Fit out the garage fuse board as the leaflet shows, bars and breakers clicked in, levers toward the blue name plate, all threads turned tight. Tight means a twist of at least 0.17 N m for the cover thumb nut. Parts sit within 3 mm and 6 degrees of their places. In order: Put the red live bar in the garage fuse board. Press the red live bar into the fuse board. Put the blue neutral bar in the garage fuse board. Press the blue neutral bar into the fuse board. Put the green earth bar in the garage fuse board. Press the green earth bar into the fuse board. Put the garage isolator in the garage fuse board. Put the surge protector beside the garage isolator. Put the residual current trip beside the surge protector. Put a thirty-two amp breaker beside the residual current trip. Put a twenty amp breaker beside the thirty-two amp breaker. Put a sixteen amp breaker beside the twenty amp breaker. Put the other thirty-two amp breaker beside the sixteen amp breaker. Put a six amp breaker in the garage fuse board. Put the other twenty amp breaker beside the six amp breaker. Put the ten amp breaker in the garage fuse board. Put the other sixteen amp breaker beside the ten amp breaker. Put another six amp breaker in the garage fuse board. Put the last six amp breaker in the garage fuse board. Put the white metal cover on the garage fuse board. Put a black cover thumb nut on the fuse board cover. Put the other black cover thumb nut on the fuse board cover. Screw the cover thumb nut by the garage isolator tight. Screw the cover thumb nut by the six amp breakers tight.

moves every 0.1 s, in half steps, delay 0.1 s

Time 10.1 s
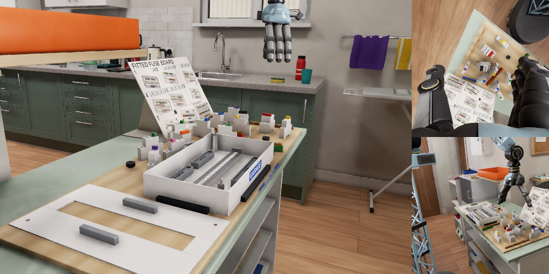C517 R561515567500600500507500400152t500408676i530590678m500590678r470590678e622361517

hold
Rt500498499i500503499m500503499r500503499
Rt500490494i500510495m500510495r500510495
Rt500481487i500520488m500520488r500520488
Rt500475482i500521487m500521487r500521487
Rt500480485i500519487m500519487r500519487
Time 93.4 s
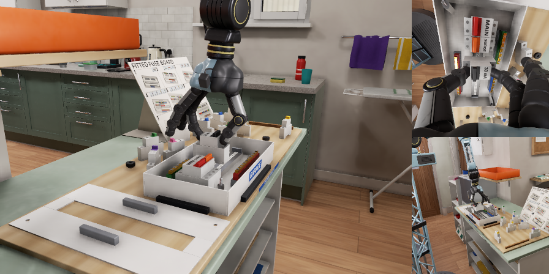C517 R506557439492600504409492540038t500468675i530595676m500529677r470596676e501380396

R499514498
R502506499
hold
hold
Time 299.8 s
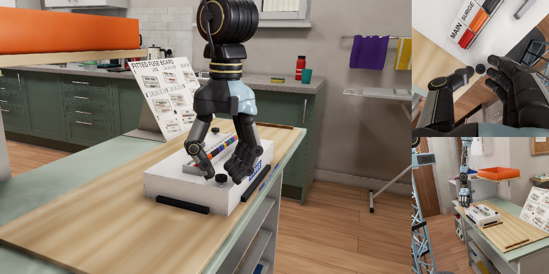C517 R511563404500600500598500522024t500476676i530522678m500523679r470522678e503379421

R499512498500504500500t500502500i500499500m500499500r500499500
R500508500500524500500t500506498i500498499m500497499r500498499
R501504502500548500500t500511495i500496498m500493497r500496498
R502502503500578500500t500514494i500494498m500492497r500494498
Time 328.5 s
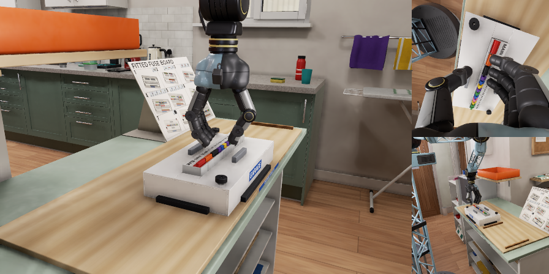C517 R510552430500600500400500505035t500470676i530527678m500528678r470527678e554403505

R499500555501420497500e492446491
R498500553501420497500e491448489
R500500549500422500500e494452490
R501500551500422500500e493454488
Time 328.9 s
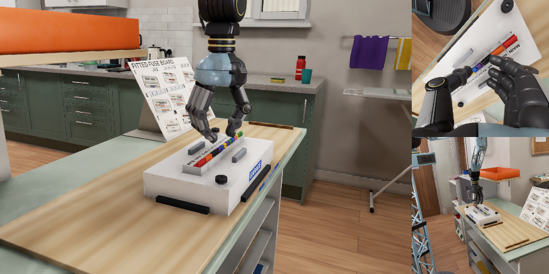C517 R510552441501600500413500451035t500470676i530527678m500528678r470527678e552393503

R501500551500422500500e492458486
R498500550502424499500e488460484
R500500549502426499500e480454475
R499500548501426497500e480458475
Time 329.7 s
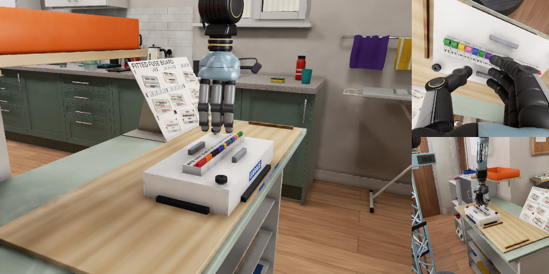C517 R510552461500600500498500400035t500470676i530527678m500528678r470527678e548379496

R499500548502434499500e504486500
R500500545500434500500e506490501
R500500545500434500500e511492507
R500500545500434500500e514498510
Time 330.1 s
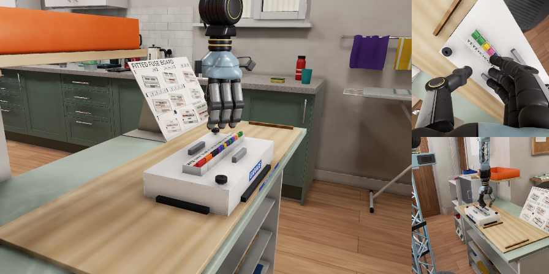C517 R510552470500600500543500410035t500470676i530527678m500528678r470527678e549377497

R501502544502434499500e518502514
R500500545500434500500e523504518
R500500545500434500500e527508521
R499500548500436500500e542514533
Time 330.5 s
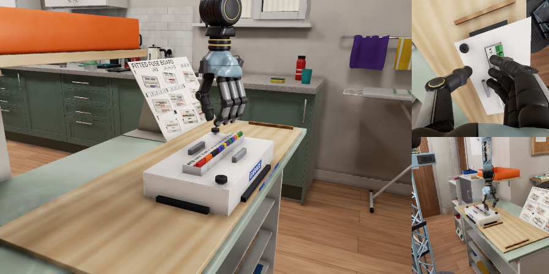C517 R510552479500600500579500439035t500470676i530527678m500528678r470527678e553377500

R499502543500438500500e546520535
R499502540500440500500e541518531
R499506536500446500500e527516521
R499510529500454500500e519518516
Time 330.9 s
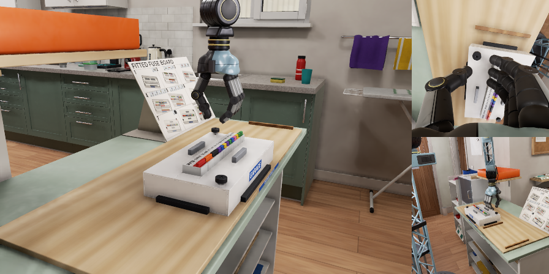C517 R510553488500600500597500477035t500470676i530527678m500528678r470527678e561381506

R499518524500466500500e512522511
R499524517501476502500e505526508
R501528509501488502500
R499522503
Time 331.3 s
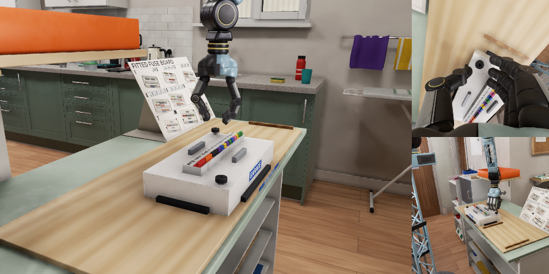C517 R510557492500600500600500499035t500470676i530527678m500528678r470527678e563386508

R500512500500500500500
hold
hold
R500500500
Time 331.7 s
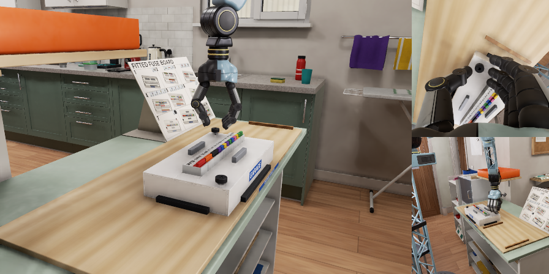C517 R510559492500600500600500500035t500470676i530527678m500528678r470527678e562388508

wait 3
R496510498t500503500i500497500m500497500r500498500
R493522497t500505500i500495500m500494500r500496500
R493526497498498501500t500505500m500495500
R497520499500502500500t500505500i500495500m500495500r500496500
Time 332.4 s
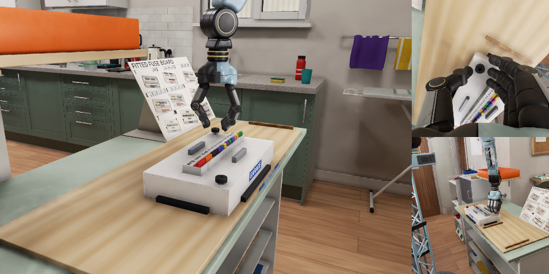C517 R509562492500600500600500500028t500473676i530524678m500524678r470525678e561391508

R500510500500524500500t500505500i500495500m500495500r500496500
R500504500500548500500t500505500m500501500r500496500e493504497
R500500500500570500500t500501500i500501500m500499500r500501500
R500500500500582500500t500506497i500498499m500495498r500499499
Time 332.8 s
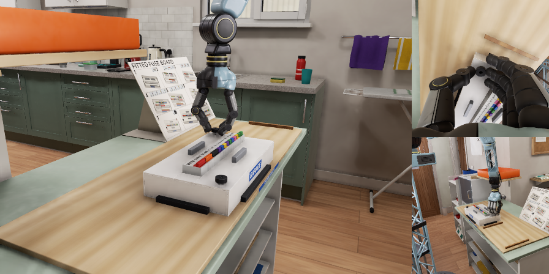C517 R509564492500600499598500479022t500478676i530519678m500523679r470520678e560392508

R500500500500588500500t500513494i500494498m500490497r500495498e488492491
R500500500500590500500t500521491i500490497m500487496r500490497
R502498499500590500500t500521490i500490496m500485495r500490497
R502498499500590500500t500520491
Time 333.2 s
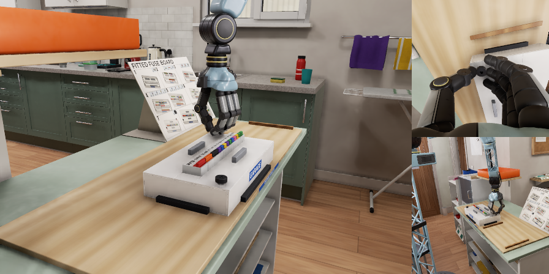C517 R509564492500600499568500426018t500482674i530513676m500523678r470514675e556390505

R502498496500590500500t500518492i500496499m500483494r500496499e478488483
R502498496500590500500t500515494i500500501m500484495r500500501
R501498494500590500500t500513495i500502501m500485495r500502501
R500498496500592500500t500511496i500503501m500487496r500503501
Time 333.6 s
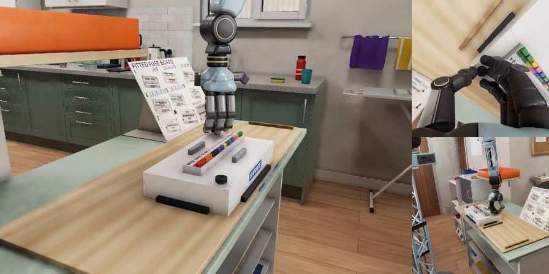C517 R509564493500600499511499401018t500482674i530508674m500523678r470510675e552387501

R500498496500594500500t500509497i500504501m500489497r500503501e470486474
R500498496500596500500t500508497i500503501m500488497r500503501
R500500496499600498500t500508497i500503501m500489497
R497500495499606498500i500501501
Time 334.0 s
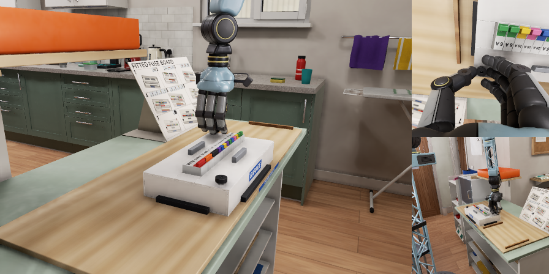C517 R510564493500600500448499415019t500481675i530512675m500523679r470513676e545384496

R498500497500612500500i500501501
R498498497500616500500
R498498497500620500500
R496500498500622500500
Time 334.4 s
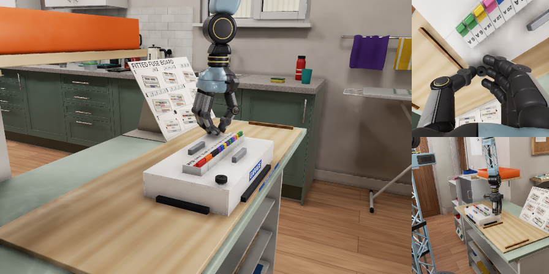C517 R510564492500600499403500477019t500480675i530513676m500522679r470514676e537382488

R496500498500622500500
R496498498500620500500t500508497m500491497
R496498498500620500500
R497500499499622498500
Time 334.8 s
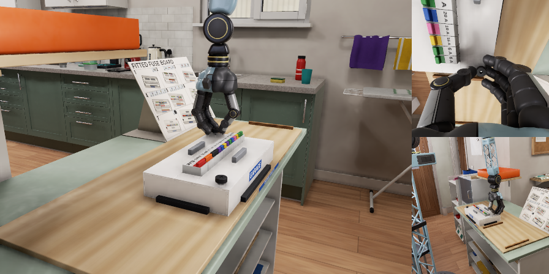C517 R510564492500600499418500557019t500480675i530514676m500522679r470514676e532381482

R497500499499622498500
R497500499500622500500
R497498499502620499500
R497498499502620499500
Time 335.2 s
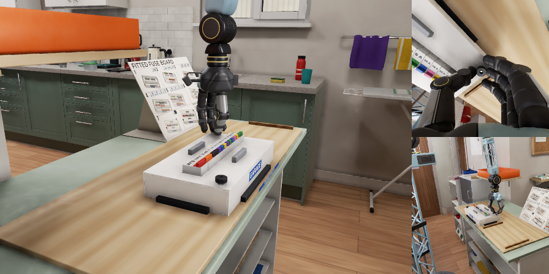C517 R509564492500600499489501599019t500480675i530514676m500522679r470514676e528381478

R497500499500620500500
R500500500500622500500
R500498500500622500500
R500498500499620498500e486500481
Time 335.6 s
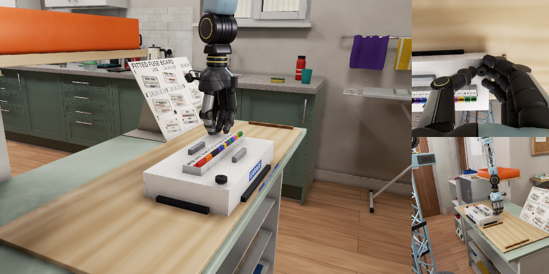C517 R509564492500600500568500574019t500481675i530514676m500523679r470514676e525381474

R499500498499620498500
R500500500500620500500
R501498497500620500500
R501498497499620498500
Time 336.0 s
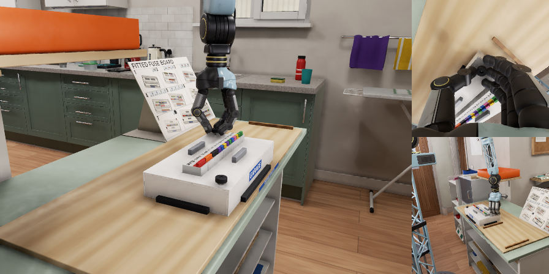C517 R509564492500600500600500498019t500481675i530514676m500523679r470514676e522382469

R501500497499620498500e472506459
R501500497499618498500
R501498494499616498500
R500498496499600498500
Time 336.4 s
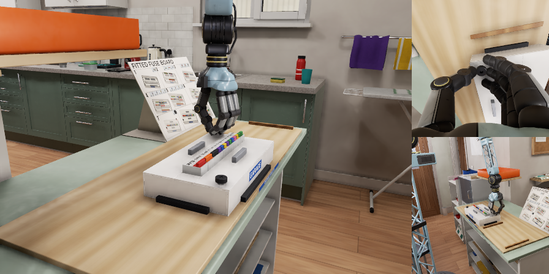C517 R509564493500600499566499425019t500480675i530514676m500522679r470514676e516384461

R499500494502578499500
R499500494500548500500m500490497
R499498494500520500500
Rt500509497
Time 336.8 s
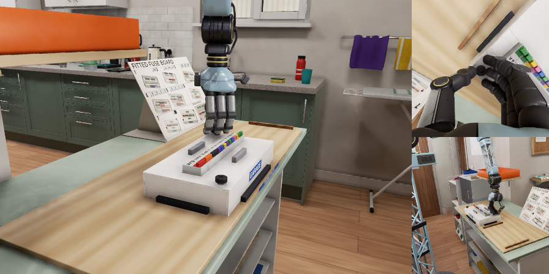C517 R509564493500600500522500403019t500480675i530514676m500522678r470514676e513385456

hold
hold
R501496497t500506498m500494498
R502492499499492498500t500502500m500499500
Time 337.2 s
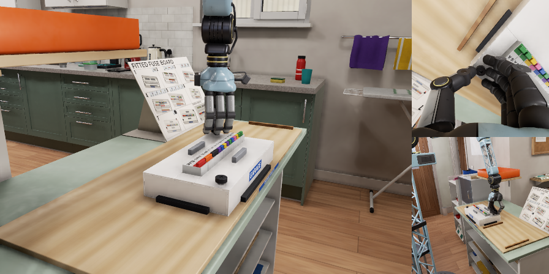C517 R509564493500600500522500402019t500479675i530514676m500521679r470514676e513385455

R501488497499474498500t500499500m500501500
R501486497500452500500i500501500r500501500
R502490499500424500500t500499499i500502500m500501499r500502500e522482536
R502496503500402500500t500499500m500502500r500502500
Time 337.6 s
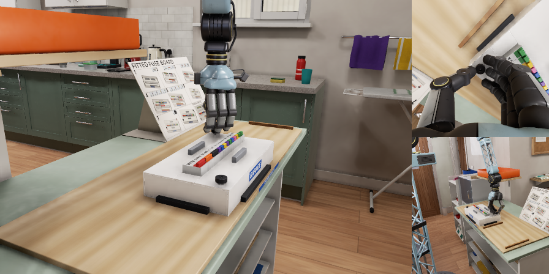C517 R509562492500600500543500410021t500478676i530514676m500522679r470515676e515382458

R501498502500386500500t500496500i500508501m500503500r500506501
R502500499500380500500i500508501m500502500r500507501
R502498499498378501500i500507501r500506501
R500500500498378501500t500498500r500504501
